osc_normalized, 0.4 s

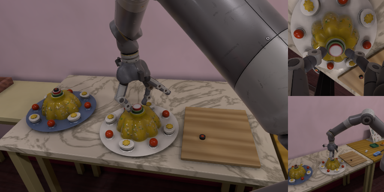R 658 145 123, 1 -3 -100, 30 -95 3, 42, tips 0 -34 176, 30 121 160, 0 31 178, -30 123 159. Base. Camera -33 277 592, 82 -19 -53, -27 -96 -7

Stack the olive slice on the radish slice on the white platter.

[-0.005, 0.000, 0.091, 0.000, 0.000, 0.000, 0.44, 0.000, 0.000, 0.000, 0.000, 0.014, -0.008, 0.000, 0.000, 0.000, 0.000, 0.003, -0.008, 0.000, 0.000, 0.000]
